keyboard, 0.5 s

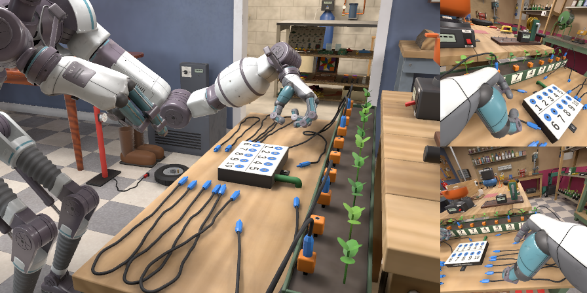R -145 215 664, 39 77 51, 81 -1 -59, 50, tips 22 10 154, 21 106 154, 9 55 93. L 187 341 1014, -41 77 -49, -77 0 64, 15, tips 24 -33 133, 26 -83 135, 9 -54 93. Base. Camera 409, 0 37 93, 100 0 0

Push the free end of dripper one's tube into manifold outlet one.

L> d11 f26 w4 e19
